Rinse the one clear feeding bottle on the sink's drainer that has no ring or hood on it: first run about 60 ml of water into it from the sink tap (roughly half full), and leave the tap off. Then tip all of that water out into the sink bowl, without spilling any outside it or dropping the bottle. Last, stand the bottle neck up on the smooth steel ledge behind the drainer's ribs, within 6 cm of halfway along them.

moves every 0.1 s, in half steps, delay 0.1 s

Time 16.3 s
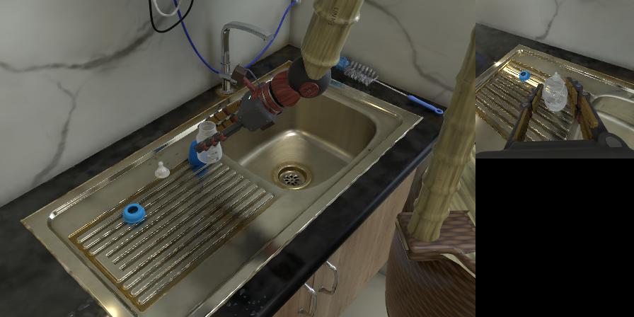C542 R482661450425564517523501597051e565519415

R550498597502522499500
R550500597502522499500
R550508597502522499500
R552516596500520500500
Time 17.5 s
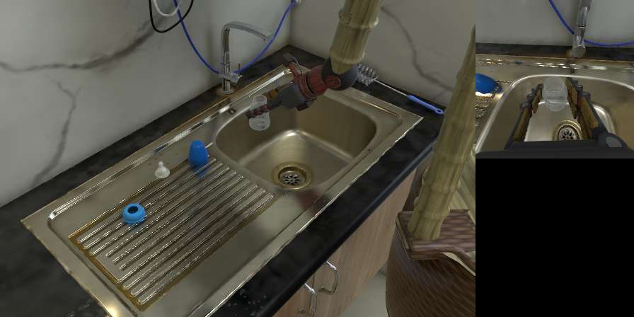C542 R513684506437564543557501582051e574537447

R526582539500510500500
R517582528
R506584517502504499500
R500586511
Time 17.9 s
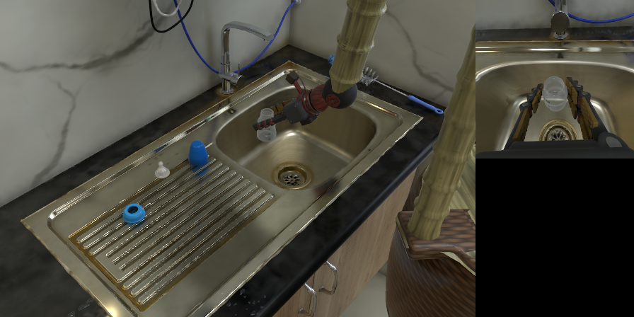C542 R517702514439565546561501579051e574554457

R496582506
R494572502
R496552500
R497532499
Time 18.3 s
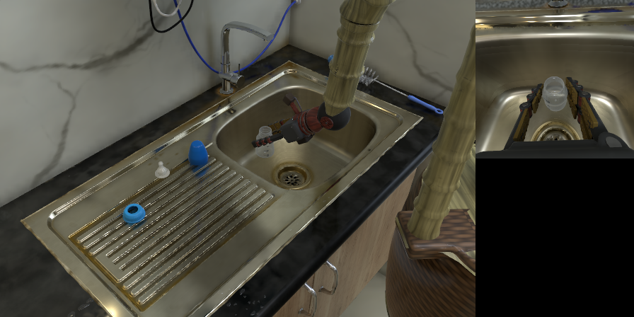C542 R516719516440564547562501578051e572571461

R499512498
hold
hold
hold
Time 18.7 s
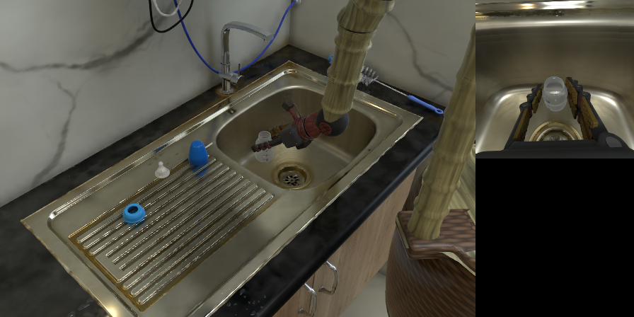C542 R516722516440564547562500578051e571575462

hold
R499500498
R499504496
R499506496
R499504498
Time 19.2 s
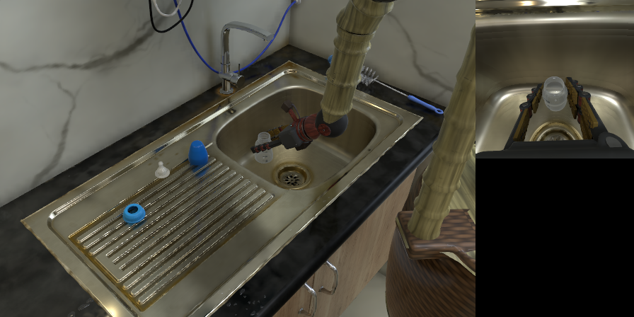C542 R516723516440564547562501578051e570576462

R499504498
R502496499
hold
hold
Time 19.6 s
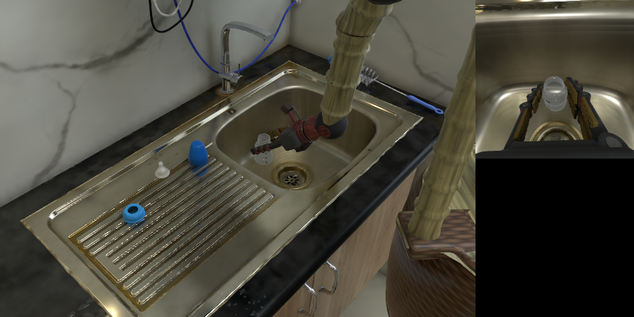C542 R516724516440564547562500578051e570577462

R501496497
hold
hold
R502496499500500500525
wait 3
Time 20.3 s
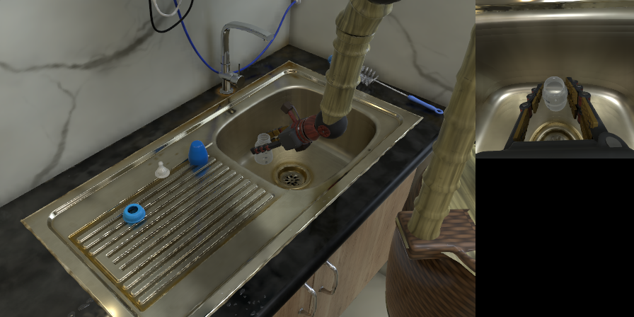C542 R516724516440565547562500578051e570577462

hold
hold
hold
hold
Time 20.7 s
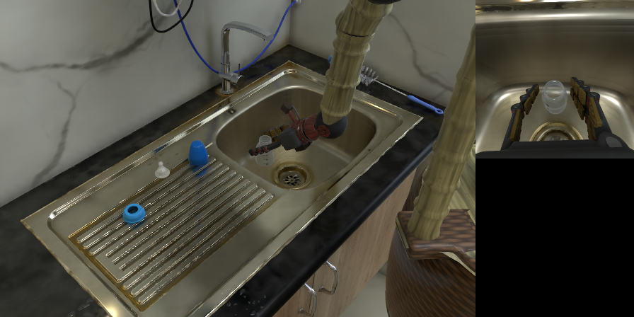C542 R515724516440565547562500578072e570577462

hold
R503488497
R506478493
R511460489
R516442485
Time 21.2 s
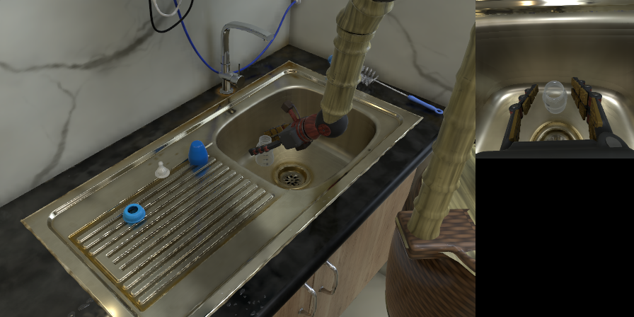C542 R516722516440564547562500578076e570575462

R521422488501496502500
R524414491501492502460
R525408503501484504460
R524404519502472506460
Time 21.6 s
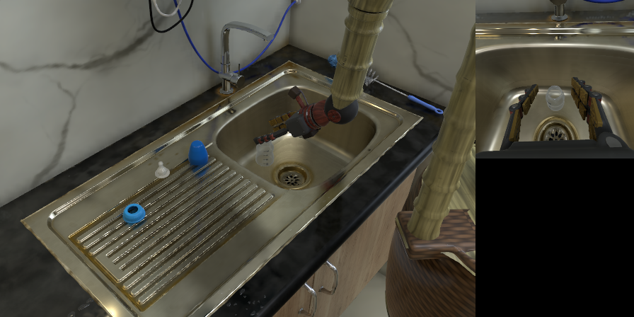C542 R520708513438564546560500580076e575561459

R524402536503462507500
R520404548504454509460
R510402550503454507460
R496400546502458506463
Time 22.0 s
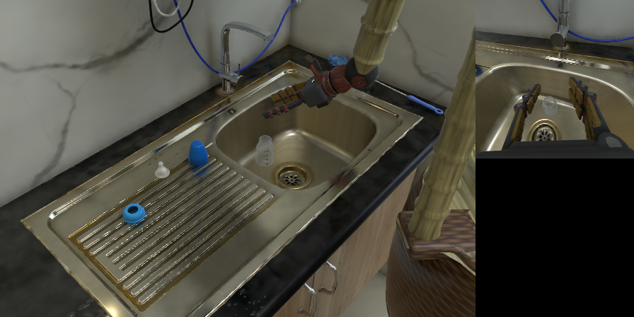C542 R524688520426560531539501592061e588549463

R479400540501466504500
R466402534501474504500
R462408529501482504500
R465420526501486502500
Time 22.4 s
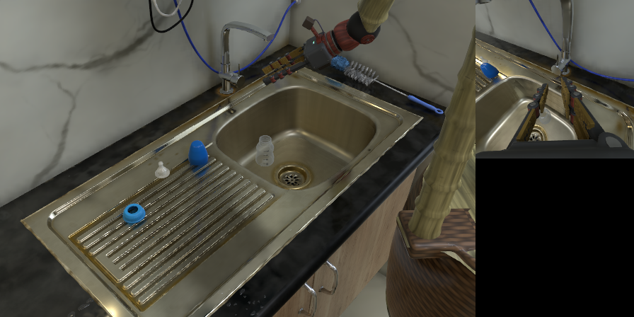C542 R520668529419557512515500599025e593540465

R467446521501490502500
R464478514501492502500
R465502505
R470510501
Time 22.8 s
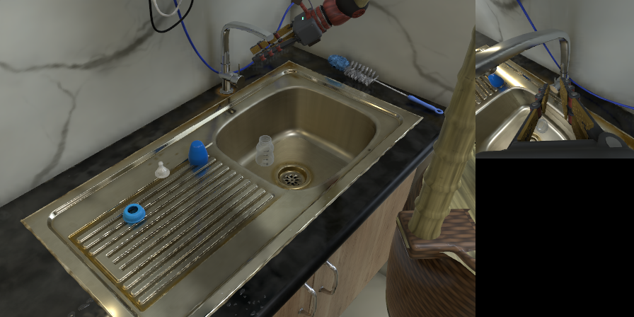C542 R513657533418556506508500600024e591537465

R485504499
R497500497
hold
hold
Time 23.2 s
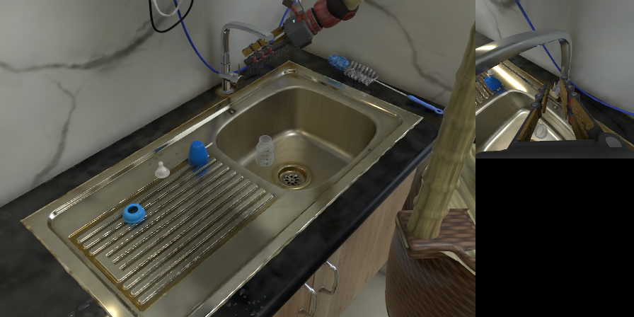C542 R508660534417556505506500600024e588540466

R499498498
R493504498
R482510498
R472520500
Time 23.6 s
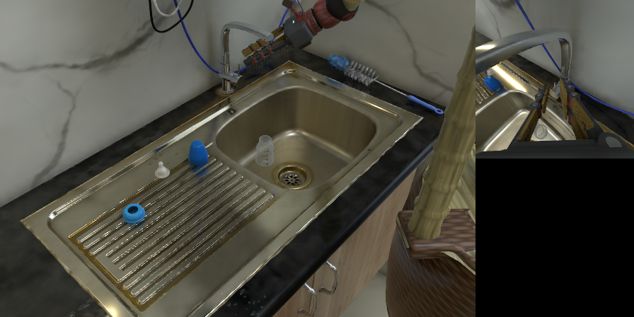C542 R507660534417556505506500600024e588540466

R466526500
R470524499
R477512500
R490504497
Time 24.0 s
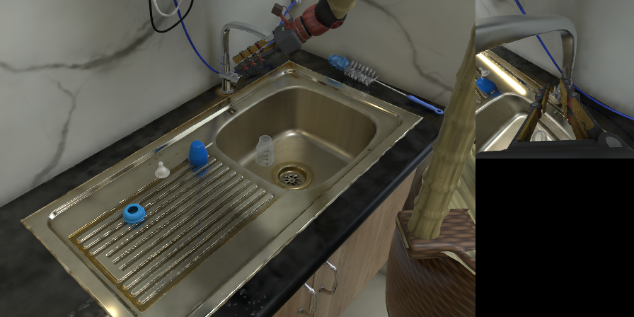C542 R500666535417556505506500600024e583546468

hold
hold
R504496499500502500476
hold
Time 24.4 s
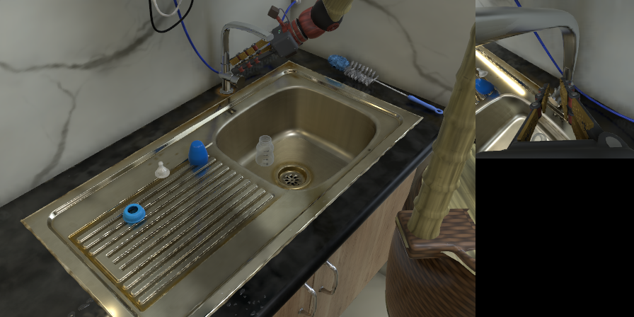C542 R499667534417556505506500600024e582547468

hold
hold
hold
hold
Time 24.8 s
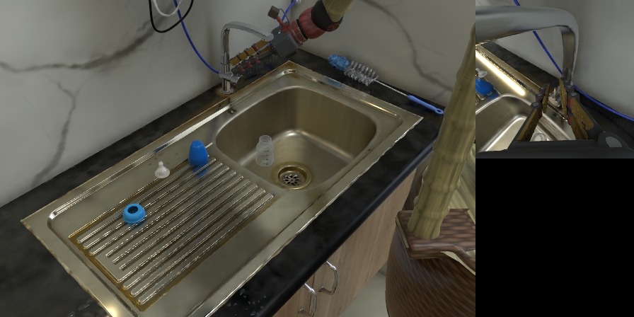C542 R499667535418556506507500600019e582547468

hold
hold
hold
hold
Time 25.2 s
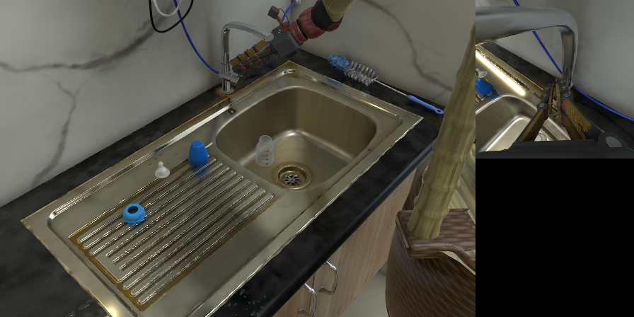C542 R499667535417556506507500600004e582547468

hold
hold
R508496505484500519500
R518498513465500537500
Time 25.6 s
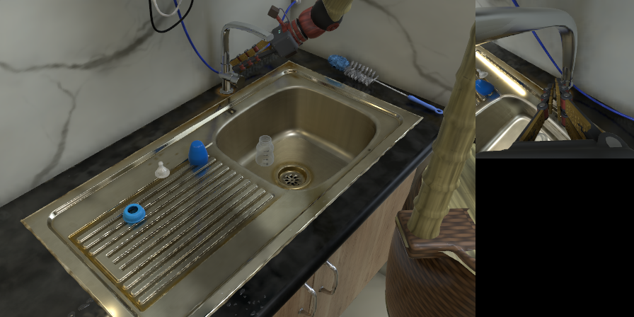C542 R499667535417556505507501600004e582547468

R522502519458500546500
R522504517460500541500
R514502510475502524500
hold
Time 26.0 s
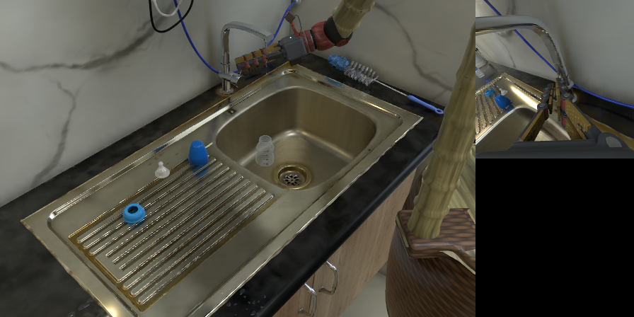C542 R502668538405529491501532595003e588567479

hold
R504496499
hold
hold
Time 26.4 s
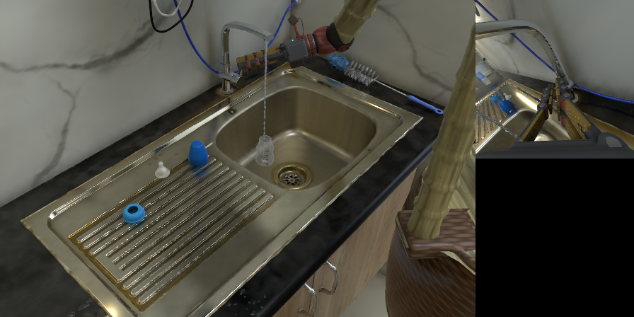C542 R502668538404526491501535594003e589569479

hold
hold
hold
hold
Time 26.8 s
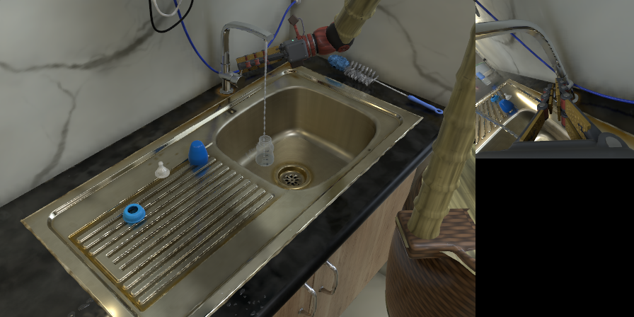C542 R502668538404526491501535593003e589569479

hold
hold
hold
hold
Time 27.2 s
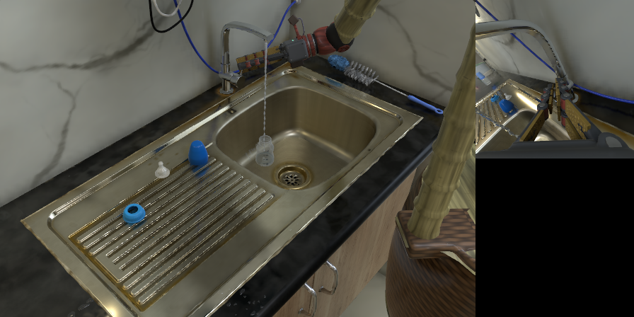C542 R502668538404526491501535593003e589569480

hold
hold
hold
hold
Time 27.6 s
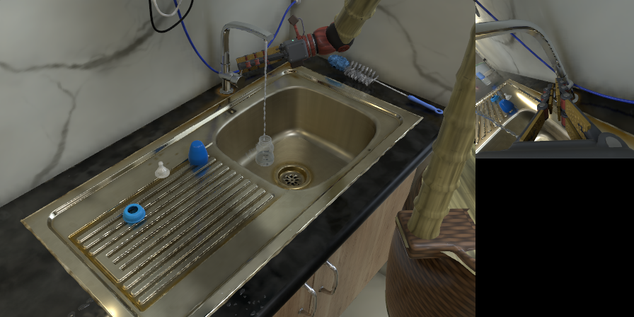C542 R502668538404526491501536593003e589569480

hold
hold
hold
hold
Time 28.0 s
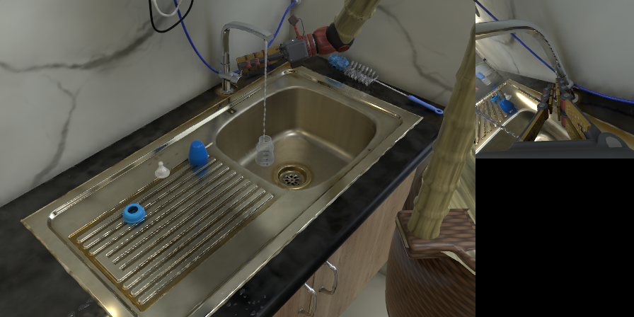C542 R502668538404526491501536593003e589569480

hold
R504494499506500498500
R497492493521500483500
R490488485538502464500
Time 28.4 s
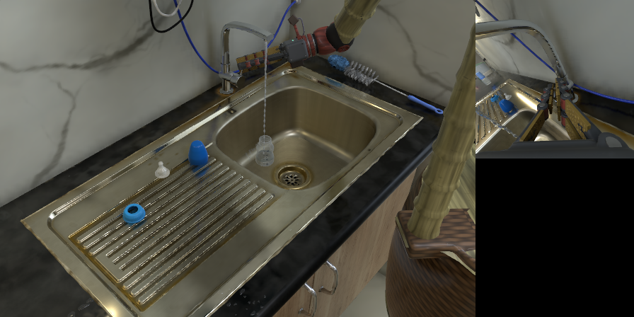C542 R502668538404526491501535594003e589569479

R483490479549502454500
R483492479549500455500
R491494486531498473500
hold
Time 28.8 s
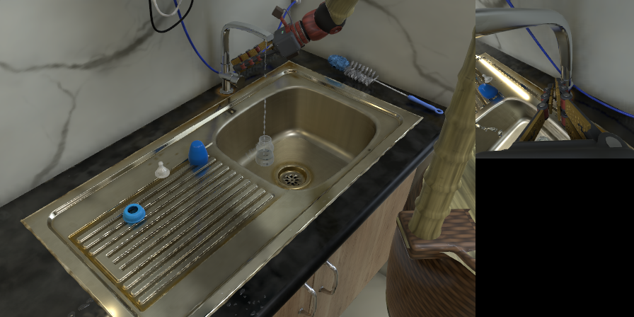C542 R499667535414551502507507599003e583548469

hold
R501496497504500500500
hold
R499496496
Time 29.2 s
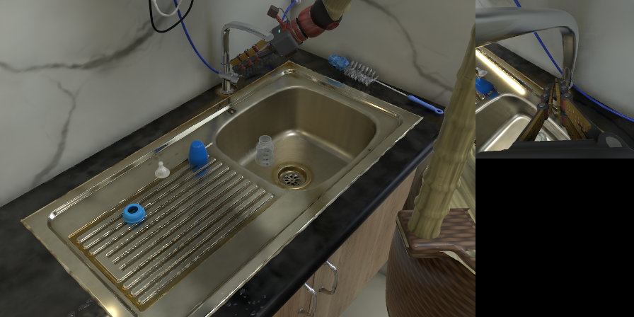C542 R499667535418557506507500600004e582546467

hold
hold
hold
hold
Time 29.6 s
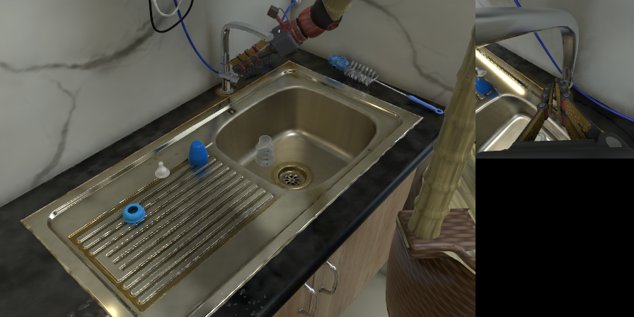C542 R499667535418557506507499600004e582546467

hold
hold
hold
hold
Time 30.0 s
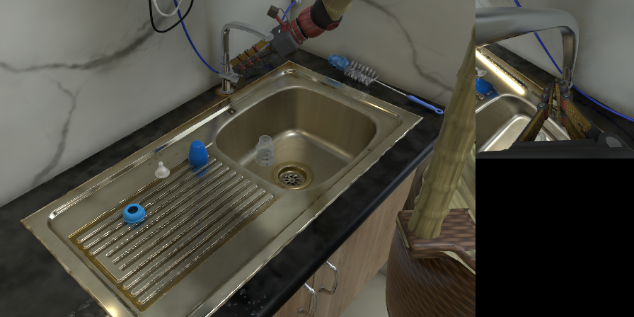C542 R499667535418557506507499600004e582546467

hold
hold
hold
hold
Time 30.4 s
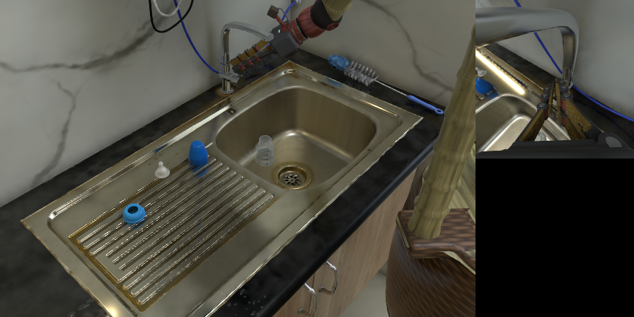C542 R499667535418557506507499600004e582546467

hold
hold
hold
hold
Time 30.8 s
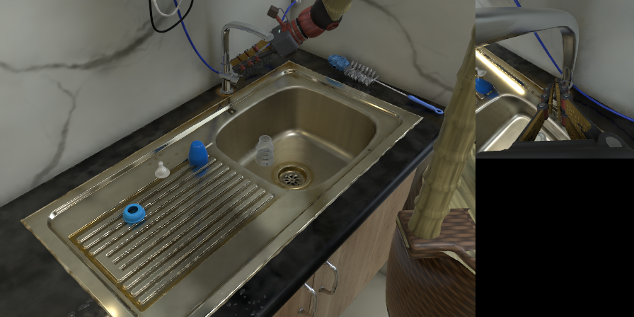C542 R499667535418557506507499600004e582546467

hold
R501496497500500500500
hold
hold
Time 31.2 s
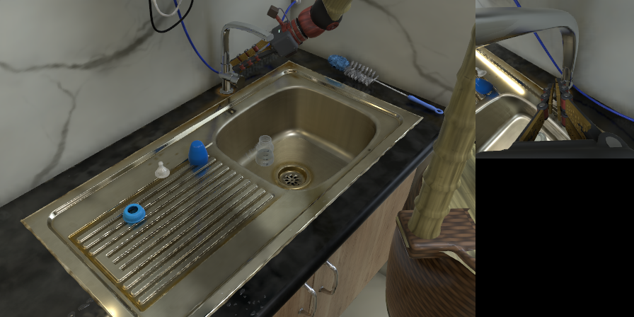C542 R499667535418557506507500600004e582546467

hold
R503496497500500500500
hold
hold
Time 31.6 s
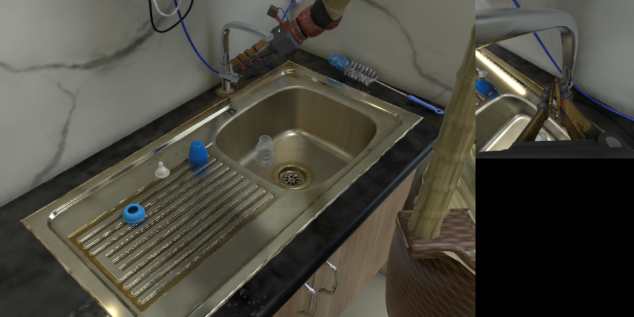C542 R499667535418557506507501600004e582546467

hold
hold
R503496497503500501514
hold
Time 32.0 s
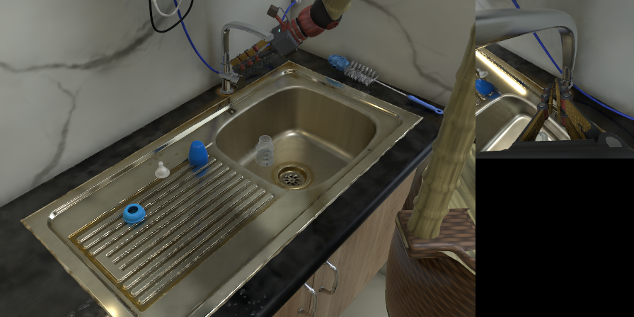C542 R499667535418557505507502600004e582546468

hold
hold
R502494499
hold
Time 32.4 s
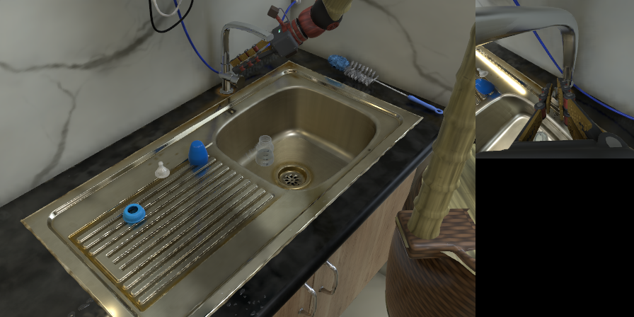C542 R499667534418557505507501600015e582546468

R504494499502500499500
R509488496504500500500
R523478493504500500500
R542470493
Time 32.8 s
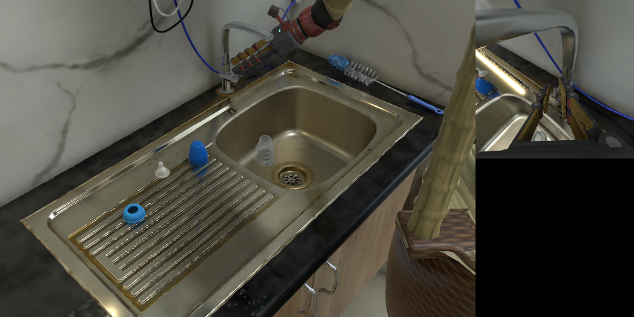C542 R499666535418557506507499600020e583546467

R554472490502500499540
R559486486500502500540
R557514480500508500540
R554544473498512501540
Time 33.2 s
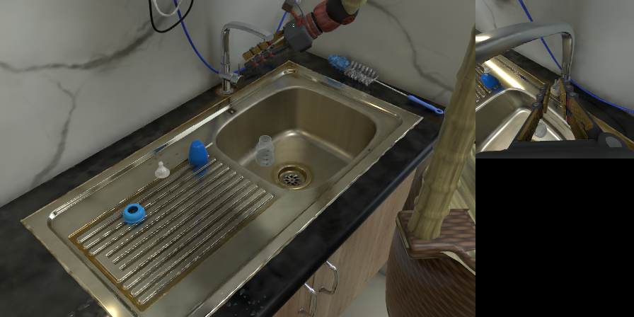C542 R510662533418557508508498600020e589540465

R551564466498516501540
R550576464499518498540
R543580460499522498539
R529582457499530496500
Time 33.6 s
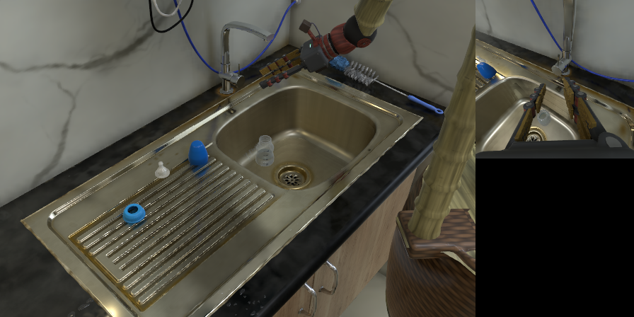C542 R520675527420557516519499598045e592543465

R513586455498536494500
R497586452495540493500
R489582455495540493500
R486568463497536493500
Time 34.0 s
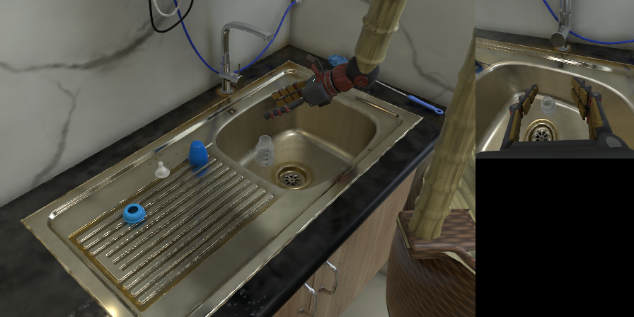C542 R524693518428560534542500591076e586552462

R489552470497530493500
R492532479499520496500
R497516486499510498500
hold
